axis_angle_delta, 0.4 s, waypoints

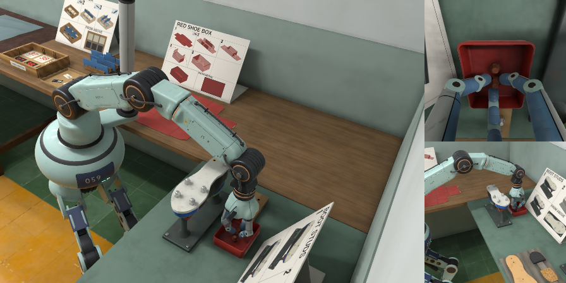R 589 239 34, 1 -1 -100, -99 13 -1, 17, tips 0 -16 146, 14 9 147, -15 5 147. Camera 1125 -283 915, -64 48 -60, 57 82 5

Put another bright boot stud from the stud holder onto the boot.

position: -1.5 3.0 13.7; gripper: 2.7; thumb: 0.0 -0.4 0.0; index: 0.4 0.2 0.0; middle: -0.3 0.5 0.0
